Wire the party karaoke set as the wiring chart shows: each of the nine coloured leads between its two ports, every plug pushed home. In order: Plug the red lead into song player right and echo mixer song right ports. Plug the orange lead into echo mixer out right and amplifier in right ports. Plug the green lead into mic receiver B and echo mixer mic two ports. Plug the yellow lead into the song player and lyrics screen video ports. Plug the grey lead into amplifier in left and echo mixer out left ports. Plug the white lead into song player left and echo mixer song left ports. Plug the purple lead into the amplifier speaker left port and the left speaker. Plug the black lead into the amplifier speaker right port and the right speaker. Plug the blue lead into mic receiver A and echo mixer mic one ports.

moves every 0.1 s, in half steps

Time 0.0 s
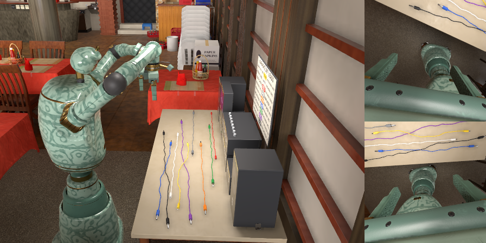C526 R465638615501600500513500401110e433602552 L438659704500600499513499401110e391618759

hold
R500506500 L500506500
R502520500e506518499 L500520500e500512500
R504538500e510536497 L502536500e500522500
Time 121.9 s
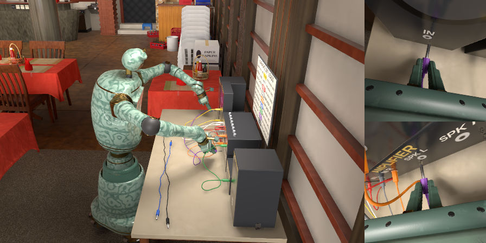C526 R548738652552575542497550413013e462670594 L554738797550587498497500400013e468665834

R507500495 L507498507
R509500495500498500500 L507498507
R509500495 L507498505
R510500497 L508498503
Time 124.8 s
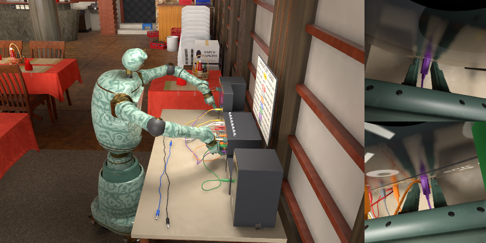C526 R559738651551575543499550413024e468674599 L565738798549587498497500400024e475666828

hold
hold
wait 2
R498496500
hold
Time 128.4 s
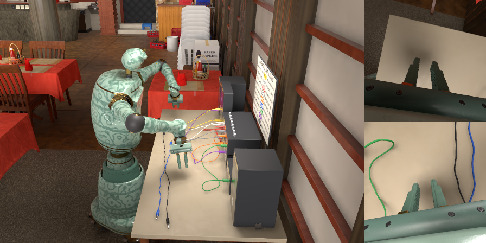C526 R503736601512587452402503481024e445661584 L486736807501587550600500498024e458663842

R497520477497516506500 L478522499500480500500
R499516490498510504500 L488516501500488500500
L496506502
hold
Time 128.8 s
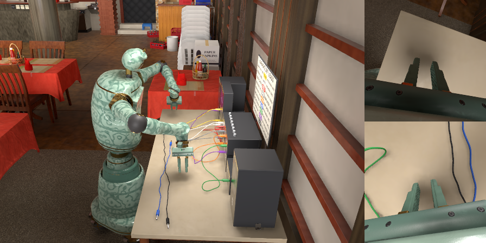C526 R503739598505586450401499489024e447662585 L483739807496587550600500508024e458665842

R498498500
hold
B499496500
B498489500
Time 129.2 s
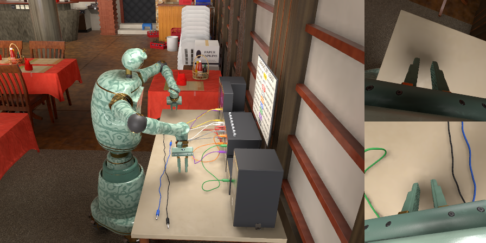C526 R502739597505586450401499489024e447662584 L483739806496587550600500508024e458665841

B497481500
B495473500
B494465500
B493459501
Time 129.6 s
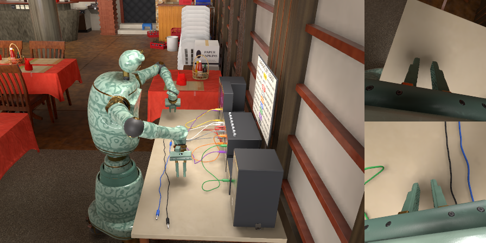C526 R500739585505586450401500489024e445662574 L481739794496587550600500508024e456665831

B492453501
B491449501
B491446500
B490444500
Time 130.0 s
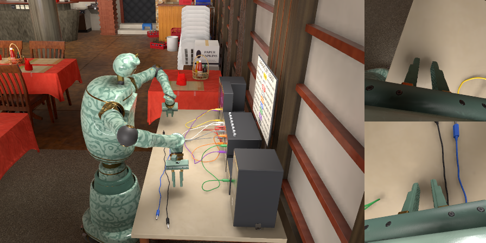C526 R496739564505586450401500489024e441662553 L476739773496587550600500508024e452665810

B490443501
B490443501
B491444500
B491448500
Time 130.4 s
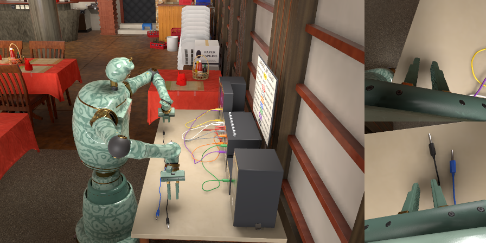C526 R491739541505586450401500489024e437662530 L471739749496587550600500508024e447665787

B492453501
B493458501
B494464500
B495471500
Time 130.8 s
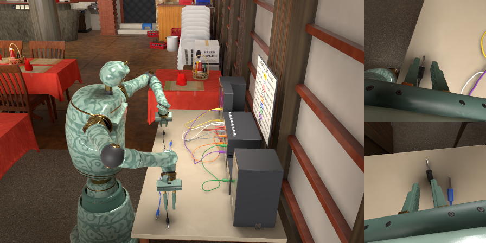C526 R488739524505586450401500489024e433662512 L468739733496587550600500508024e443665770

B496479500
B497487500
hold
hold
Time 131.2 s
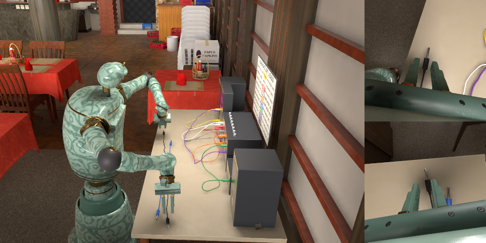C526 R487739520506586450401500488024e432662506 L467739728496587550600500508024e442665763

hold
hold
hold
R496518498500502500500 L504518502500498500500
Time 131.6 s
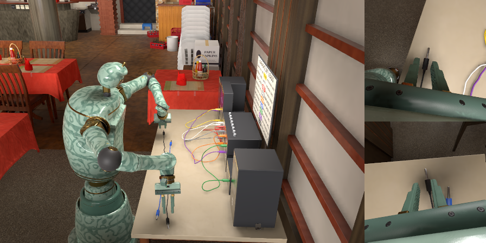C526 R487739520505586450401500489024e432662506 L467739729496587550600500508024e442665763

R494536497500504500500 L507538505
R494548497 L507548505500498500500
R496546498 L504544502
R498536500502500498500 L500536500
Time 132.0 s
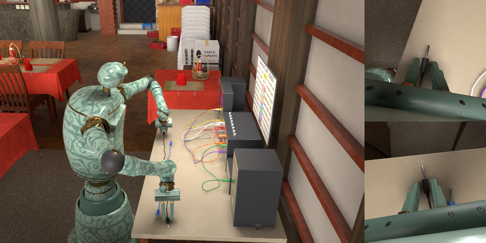C526 R486749519504586450400499491024e434666507 L468749730495586550600500510024e444669762

R500524500 L498526500
R500512500 L498514500
hold
hold
hold
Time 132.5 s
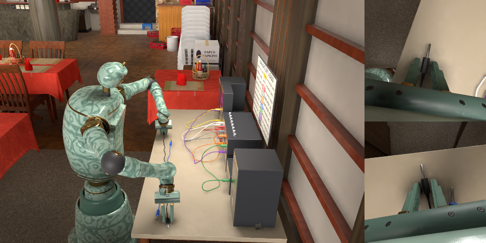C526 R486751519505587450400501491024e434667507 L468751729496587550600500509024e445671762

R498504500500500502476 L498502500500500500476
hold
hold
hold
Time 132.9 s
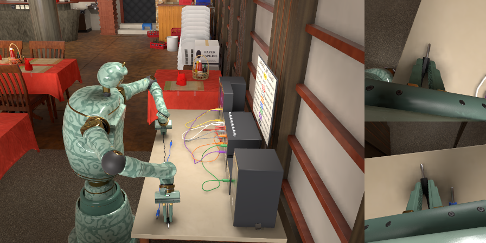C526 R486751520505587450400500491013e435667508 L468751729496586550600500510013e445671762

hold
hold
hold
R498484500500494502500 L502476500500502500500
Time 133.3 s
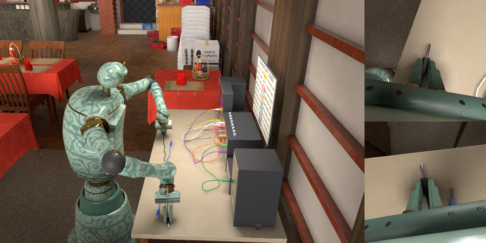C526 R486751520505587450400500490013e435667507 L468751729496586550600500509013e445671762

R502464502500488504500 L504448498500506498500
R509452505499482506500 L507418491498512496500
R517458508499478508500 L514404484500518496500
R525470509499474508500 L530402469501524494500
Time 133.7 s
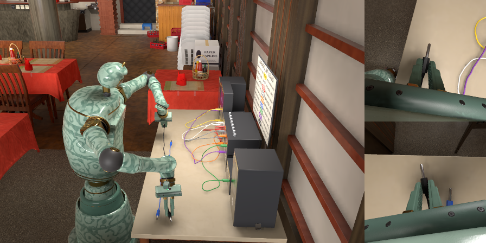C526 R489742521508587451403496476013e433663507 L470734727503587550600497499013e442663763

R531478512497472508500 L541406456501530492500
R537486514497472508500 L553414442501534490500
R538492517497470508500 L558428434499536488500
R538496517497470508500 L563440429497538488500
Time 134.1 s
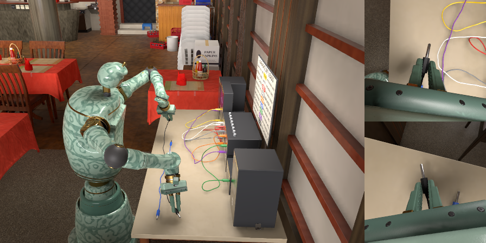C526 R496740524513586451411489457013e437661510 L481717715522586546596489475013e447653757

R539496515497470508500 L563450427495538487500
R539494515495470507500 L565458423495538489500
R540494517495470507500 L568466419495540489500
R538494517495470505500 L568476415493540489500
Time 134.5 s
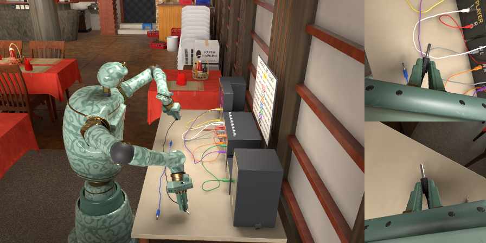C526 R505739527519585451422483439013e443659513 L495709698539585535585482450013e454647749

R538494517495470505500 L568484413491538489500
R538494517493468505500 L571492412491538489500
R538494517493470505500 L571498410491538489500
R538494517493470505500 L571500410491540491500
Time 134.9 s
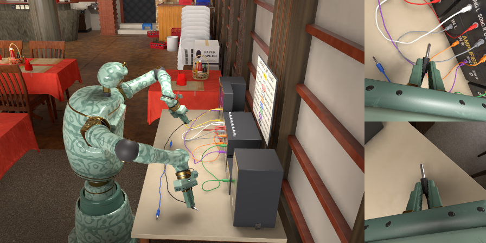C526 R513738530526584452438476425013e447658517 L509708679552583518567473431013e462648740

R540494517493470505500 L571502408489540491500
R538496517493470505500 L569506409489540491500
R538496517493470505500 L564514413489538493500
R538494517492470503500 L562522415487538492500
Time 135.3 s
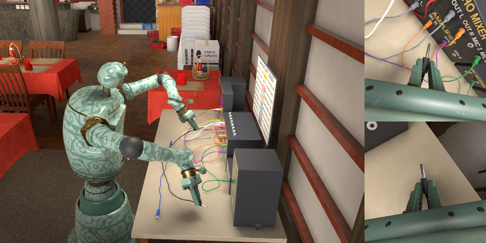C526 R521737534533583455457470415013e451658521 L523709660558581497544465417013e469654732

R538494517492470503500 L562530415487538492500
R538494517492470503500 L560540418487540494500
R540494517492470501500 L558546420489540495500
R544496517492470501500 L555554422486538496500
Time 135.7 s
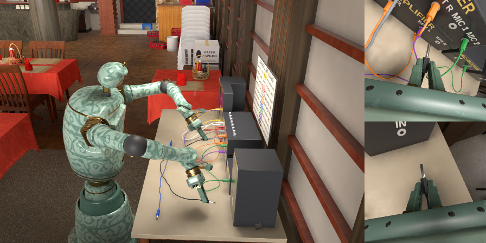C526 R530736537541581457477464410013e454658524 L535718643556579474519457412013e474665724

R547498515492470501500 L555560426486536496500
R551502512494474501500 L553570444488532497500
R553504510494476499500 L551578460492526497500
R552506506494482499500 L541572479494516497500
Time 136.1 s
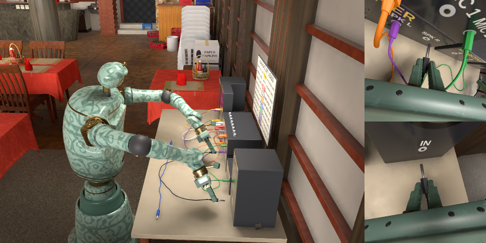C526 R541737540547579461494459409013e458660528 L546732631550576458500451413013e477678714

R544506501496488500500 L529558493496508498500
R526502501 L516532502
hold
L500500502500500500500
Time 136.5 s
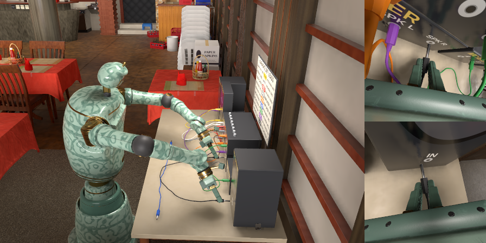C526 R546737540549579462497458409013e461662531 L549738631549575456498450413013e477683711

hold
hold
hold
R498498496
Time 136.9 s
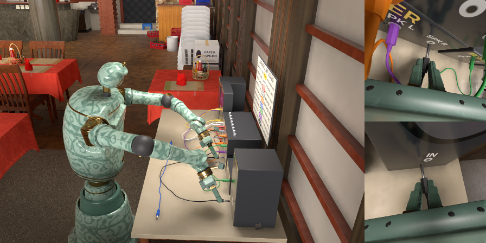C526 R546738540549579462497458409013e461662531 L549738631549575456498450413013e477683711

R499498492500498500500
R499498490
R499498490
R499496490 L498500498
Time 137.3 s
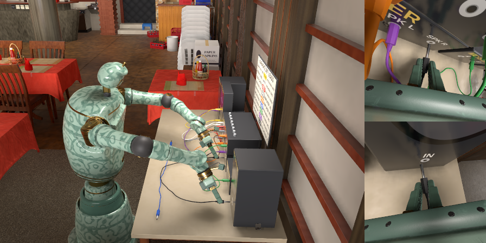C526 R546737537549579463498458409013e460662530 L549738631549575456498450413013e477683711

R497496490 L501502494
R497498490 L501504492
R499498490 L501504494
R505498495 L504502496
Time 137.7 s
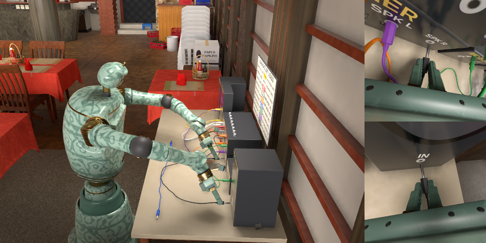C526 R546737535549579463498458409013e459662529 L550739629549575456498450413013e477684709

R508498499 L508500499
R510498501 L510498499
R510498499 L510498501
R512498499 L512498501
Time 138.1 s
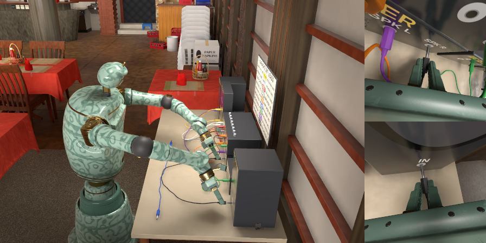C526 R548737535549579463498458409013e460663531 L552739629549575455498450413013e477684708

R512500499 L512500499
R512498501 L510500499
R510498501 L510500501
R512498499 L514500502
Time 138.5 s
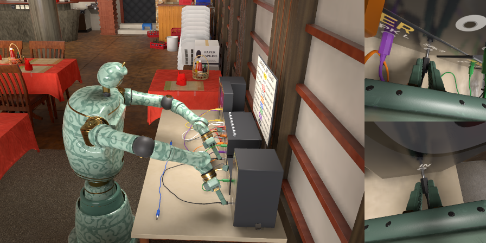C526 R550737535549579462498458409013e462664532 L554739629549575455498450413013e477685706

R514498500 L516500500
R514500500 L514500500
R514500500 L514500500
R514498500 L518500500
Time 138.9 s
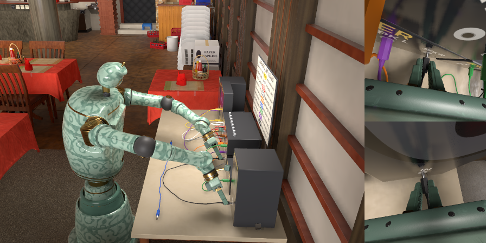C526 R552737535549579462498458409013e463665534 L555739629548575455498450413013e477685704

R518500500 L520500500
R522500499 L524500501
R524500499 L522500501
R529500497 L524500499
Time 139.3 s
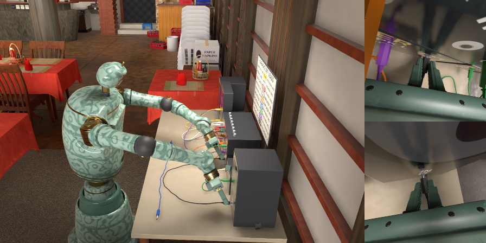C526 R553737535548579462497458409013e464665535 L557739629548575455498450414013e477685701

R530500498 L524500499
R524498499
hold
hold
hold
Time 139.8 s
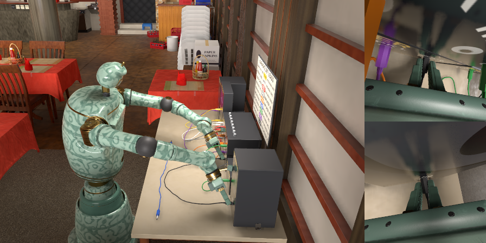C526 R555737535548579462498458409013e465666537 L558739629548575455498450414013e477686700

R508500501 L510500501
R502500500500498496510 L502500502500498498510
L500500502
R500500500
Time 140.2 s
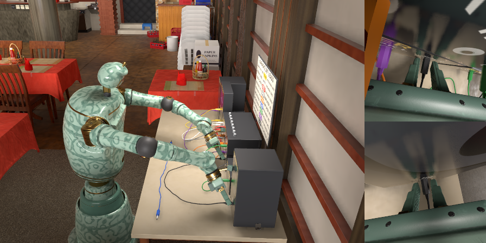C526 R556737535549579463498458409023e465666536 L558739629549575456499450414023e478685702

hold
L498498500
hold
hold
hold
